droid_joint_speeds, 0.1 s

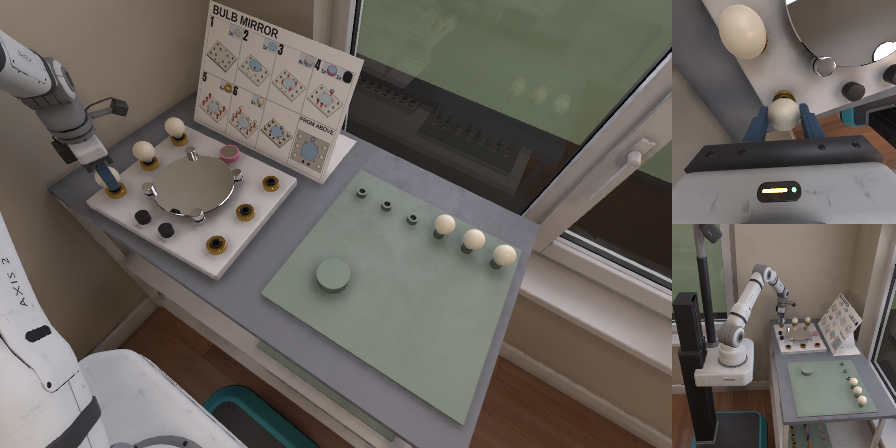R joints -61 49 85 0 46 -107, 365 542 78, 0 0 -100, -22 -98 0, 44. Torso joints 480. Base. Camera 205 -106 671, 50 26 -82, 56 -82 8

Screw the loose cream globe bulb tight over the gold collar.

[0.00, 0.00, 0.00, 0.00, 0.00, 2.11, 0.69, 0.000, 0.000, 0.000, 0.00]
